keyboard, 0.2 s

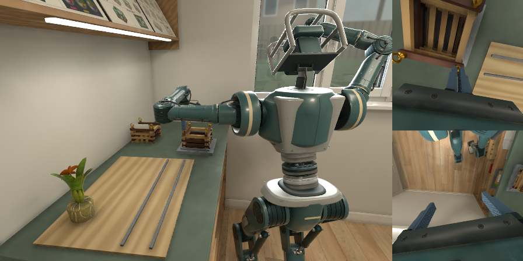R 548 93 1129, 0 100 0, -99 0 -12, 110. L -76 402 1174, -1 100 0, -18 0 -98, 5. Base. Camera 550, -1 34 94, 100 2 0

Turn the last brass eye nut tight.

L> e24
